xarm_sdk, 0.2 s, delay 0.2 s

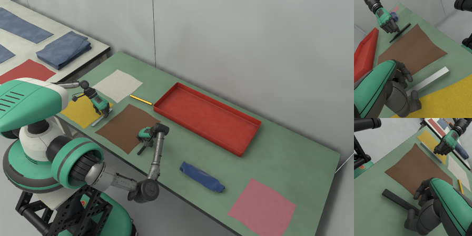R 443 -174 20, 1 0 -100, -5 100 0, 13, tips 17 27 106, 17 67 107, 6 44 75, -10 41 66, -22 39 60. L 451 174 20, 0 -4 -100, -2 100 -4, 11, tips 17 -29 106, 18 -66 108, 6 -43 74, -10 -40 66, -21 -39 60. Base. Camera -198 -805 1274, 55 36 -76, 58 -82 3
right.set_servo_cartesian([443.4, -173.7, 20.4, 179.9, 0.6, -176.9])
right.set_gripper_position(119)
right.move_thumb(16.8, 26.8, 106.2)
right.move_index(17.4, 67.0, 107.5)
right.move_middle(6.2, 43.6, 74.6)
right.move_ring(-9.6, 40.6, 66.2)
right.move_little(-21.5, 38.8, 59.8)
left.set_servo_cartesian([451.2, 173.7, 19.6, -177.5, -0.3, -178.6])
left.set_gripper_position(98)
left.move_thumb(17.2, -28.5, 106.2)
left.move_index(17.7, -65.8, 107.7)
left.move_middle(6.1, -43.3, 74.5)
left.move_ring(-9.9, -40.1, 66.3)
left.move_little(-21.4, -39.1, 59.8)
base.move(0.0, 0.0, 0.0)

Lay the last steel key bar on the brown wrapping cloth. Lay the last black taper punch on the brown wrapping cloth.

right.set_servo_cartesian([441.2, -174.3, 6.2, 180.3, 0.3, -176.9])
right.move_index(17.3, 67.1, 107.5)
right.move_middle(6.8, 43.7, 74.3)
right.move_ring(-9.7, 40.8, 66.2)
right.move_little(-21.2, 38.6, 59.8)
left.set_servo_cartesian([449.8, 173.8, 4.9, -177.5, -0.3, -178.6])
left.move_thumb(17.9, -28.1, 105.9)
left.move_index(17.5, -65.6, 108.3)
left.move_ring(-10.7, -40.1, 66.1)
left.move_little(-20.7, -38.6, 59.9)
base.move(-0.1, -0.2, 0.0)
